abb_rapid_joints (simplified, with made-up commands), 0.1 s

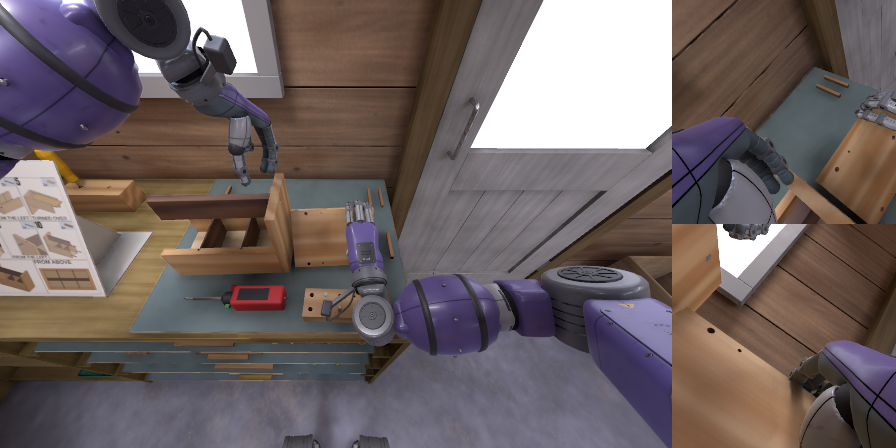R joints 76 33 -104 115 -49 -89 104, 502 -34 91, 83 5 -56, 56 4 83, 96, tips 13 -37 105, 21 103 124, 4 102 125, -12 102 121. L joints 107 47 -62 108 80 -94 38, 489 144 264, -26 4 -96, -91 34 26, 47, tips 15 -16 125, 24 -78 126, 6 -78 126, -10 -41 66. Torso joints 441. Base. Head 1 49. Camera 159 1 502, 66 1 -75, 1 -100 0
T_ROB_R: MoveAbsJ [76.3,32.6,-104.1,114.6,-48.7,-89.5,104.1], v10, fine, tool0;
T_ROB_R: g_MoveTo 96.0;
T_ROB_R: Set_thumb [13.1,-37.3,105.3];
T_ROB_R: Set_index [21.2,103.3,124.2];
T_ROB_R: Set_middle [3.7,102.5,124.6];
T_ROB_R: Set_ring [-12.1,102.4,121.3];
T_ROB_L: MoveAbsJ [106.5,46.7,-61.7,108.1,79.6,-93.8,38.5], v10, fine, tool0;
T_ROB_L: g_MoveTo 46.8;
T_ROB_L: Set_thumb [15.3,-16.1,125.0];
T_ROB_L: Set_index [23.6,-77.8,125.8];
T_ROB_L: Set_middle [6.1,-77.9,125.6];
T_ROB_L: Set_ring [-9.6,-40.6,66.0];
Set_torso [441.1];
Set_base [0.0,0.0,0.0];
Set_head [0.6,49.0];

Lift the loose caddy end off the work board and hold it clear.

T_ROB_R: MoveAbsJ [75.8,32.3,-104.7,113.0,-50.0,-89.4,105.2], v80, fine, tool0;
T_ROB_R: Set_thumb [13.5,-36.0,106.4];
T_ROB_R: Set_index [21.2,95.5,126.2];
T_ROB_R: Set_middle [3.8,98.0,125.6];
T_ROB_R: Set_ring [-11.9,99.0,121.9];
T_ROB_L: MoveAbsJ [107.1,37.3,-67.0,99.3,77.0,-95.2,45.3], v400, fine, tool0;
T_ROB_L: g_MoveTo 42.8;
T_ROB_L: Set_thumb [15.3,-18.1,125.0];
T_ROB_L: Set_index [23.6,-73.8,125.8];
T_ROB_L: Set_middle [6.1,-73.9,125.6];
T_ROB_L: Set_ring [-9.6,-40.6,66.1];
Set_base [0.0,0.1,0.0];
